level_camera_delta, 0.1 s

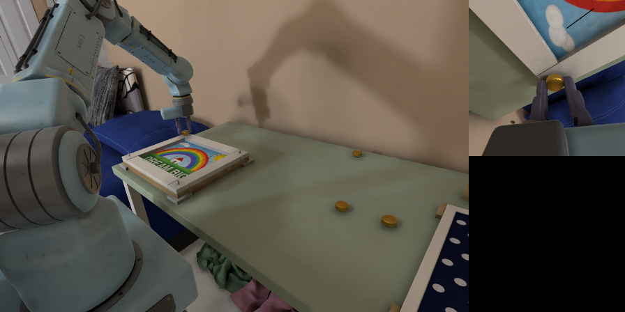R -194 288 873, 0 100 0, -93 0 -38, 23. Base. Camera 341, -4 42 91, 100 10 0

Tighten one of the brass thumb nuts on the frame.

R499501499500503500477
